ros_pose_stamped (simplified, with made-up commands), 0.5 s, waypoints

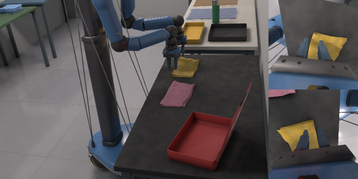R 347 63 53, -1 -1 -100, -100 -4 1, 30. L 339 263 51, 0 0 -100, 100 4 0, 33. Base. Camera 886 -1685 923, -37 80 -48, 93 36 -11
right_pose: {position: {x: 0.3471, y: 0.0626, z: 0.0528}, orientation: {x: 0.721, y: -0.693, z: 0.000, w: 0.004}}
right_gripper: {position: 0.0298}
left_pose: {position: {x: 0.3392, y: 0.2634, z: 0.0512}, orientation: {x: 0.692, y: 0.722, z: -0.001, w: 0.002}}
left_gripper: {position: 0.0326}
base: {forward: 0.0000, left: 0.0000, turn_left: 0.000}

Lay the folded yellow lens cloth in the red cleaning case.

right_pose: {position: {x: 0.3442, y: 0.0599, z: 0.0137}, orientation: {x: 0.721, y: -0.693, z: 0.000, w: -0.001}}
left_pose: {position: {x: 0.3364, y: 0.2635, z: 0.0120}, orientation: {x: 0.692, y: 0.722, z: -0.001, w: 0.002}}
base: {forward: -0.0001, left: 0.0000, turn_left: 0.000}
